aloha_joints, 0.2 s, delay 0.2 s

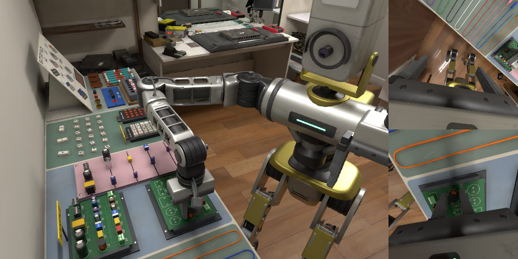R joints 90 48 -93 118 -91 87 5, 380 -167 29, 0 0 -100, 91 -42 0, 27. L joints 155 36 -121 96 139 -99 49, 361 180 327, 0 0 -100, 0 -100 0, 110. Torso joints 330. Base. Camera 742 162 639, -62 -54 -57, -66 75 0
[2.699, 0.634, -2.114, 1.670, 2.433, -1.733, 0.857, 1.00, 1.576, 0.839, -1.627, 2.063, -1.593, 1.526, 0.092, 0.24, 0.330, 0.000, 0.000, 0.000]

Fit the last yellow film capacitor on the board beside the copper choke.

[2.699, 0.633, -2.113, 1.669, 2.434, -1.733, 0.858, 1.00, 1.639, 0.953, -1.570, 2.095, -1.508, 1.602, 0.010, 0.24, 0.330, 0.000, 0.000, 0.000]
